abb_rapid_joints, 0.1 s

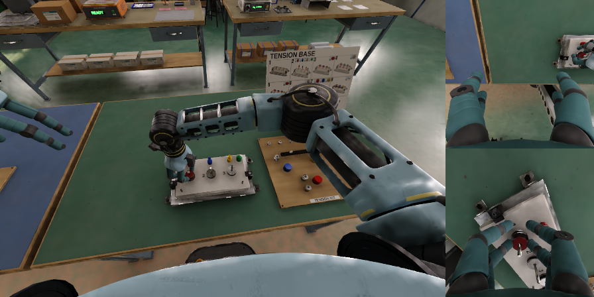R joints 87 0 -101 85 -92 79 -68, 398 90 67, 0 0 -100, 89 -45 0, 19, tips 19 -18 131, 19 17 131, -19 19 131, -19 -19 131. L joints 107 80 -77 113 -75 116 -53, 378 362 310, 0 0 -100, 0 -100 0, 112, tips 19 66 131, 19 -66 131, -19 -66 131, -19 66 131. Torso joints 687. Base. Camera 126 -7 568, 57 -8 -82, -13 -99 0
T_ROB_R: MoveAbsJ [86.9,-0.2,-100.6,84.6,-92.1,78.9,-68.0], vmax, fine, tool0;
T_ROB_R: g_MoveTo 18.8;
T_ROB_R: Set_thumb [18.6,-17.6,131.0];
T_ROB_R: Set_index [18.6,17.4,130.5];
T_ROB_R: Set_middle [-18.6,18.8,131.2];
T_ROB_R: Set_ring [-18.6,-18.6,131.3];
T_ROB_L: MoveAbsJ [106.6,79.6,-77.1,112.6,-75.0,115.5,-53.2], vmax, fine, tool0;
T_ROB_L: g_MoveTo 111.7;
T_ROB_L: Set_thumb [18.6,66.1,131.0];
T_ROB_L: Set_index [18.6,-66.1,131.0];
T_ROB_L: Set_middle [-18.6,-66.1,131.0];
T_ROB_L: Set_ring [-18.6,66.1,131.0];
Set_torso [686.6];
Set_base [0.0,0.0,0.0];

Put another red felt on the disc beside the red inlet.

T_ROB_R: MoveAbsJ [86.8,-0.2,-100.7,84.7,-92.2,78.8,-68.0], vmax, fine, tool0;
T_ROB_R: g_MoveTo 19.0;
T_ROB_R: Set_thumb [18.6,-17.8,131.1];
T_ROB_R: Set_index [18.6,17.7,130.6];
T_ROB_R: Set_middle [-18.6,7.6,128.2];
T_ROB_R: Set_ring [-18.6,-6.9,127.4];
Set_base [-0.1,-0.2,0.0];
